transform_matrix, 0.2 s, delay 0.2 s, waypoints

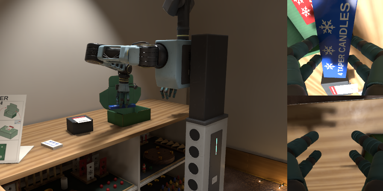R 349 -250 911, 1 0 -100, 0 100 0, 50, tips 18 -33 131, 19 33 131, -19 33 131, -19 -33 131. L 434 88 893, 4 8 -100, -92 39 0, 44, tips 18 29 130, 19 -31 131, -19 -31 131, -19 30 131. Base. Camera -744 1054 1230, 70 -69 -18, -70 -72 0
right matrix: -1.000 0.002 0.005 0.349 0.002 1.000 0.002 -0.250 -0.005 0.002 -1.000 0.911; gripper: 0.050; thumb: 0.018 -0.033 0.131; index: 0.019 0.033 0.131; middle: -0.019 0.033 0.131; ring: -0.019 -0.033 0.131
left matrix: -0.384 -0.923 0.037 0.434 -0.919 0.385 0.084 0.088 -0.092 -0.002 -0.996 0.893; gripper: 0.044; thumb: 0.018 0.029 0.130; index: 0.019 -0.031 0.131; middle: -0.019 -0.031 0.131; ring: -0.019 0.030 0.131
base: 0.000 0.000 0.000

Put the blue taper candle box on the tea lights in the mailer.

right matrix: -1.000 0.003 0.010 0.350 0.003 1.000 0.005 -0.250 -0.010 0.005 -1.000 0.912; gripper: 0.049; index: 0.019 0.032 0.131
left matrix: -0.028 -0.999 0.044 0.472 -0.994 0.033 0.106 -0.004 -0.107 -0.040 -0.993 0.878; gripper: 0.029; thumb: 0.018 0.019 0.128; index: 0.019 -0.015 0.127; middle: -0.019 -0.014 0.127; ring: -0.019 0.013 0.127
